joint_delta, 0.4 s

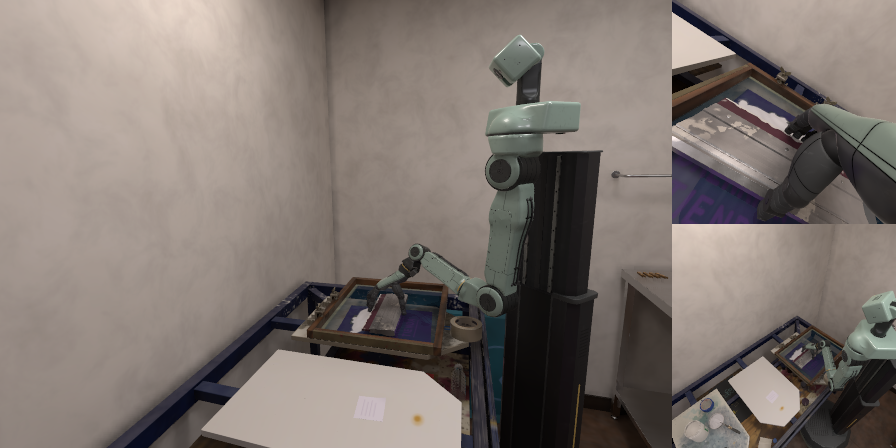R joints 82 -1 111 27 -83 -32, 248 -412 47, 8 9 -99, 71 -70 0, 115, tips 19 -9 148, 27 126 148, 5 127 148, -16 126 146. Torso joints 808. Camera 1008 742 671, -42 -89 -19, -90 44 -4

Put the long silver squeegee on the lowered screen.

R506497468504531483500t500500500i500501500m500501500r500501500
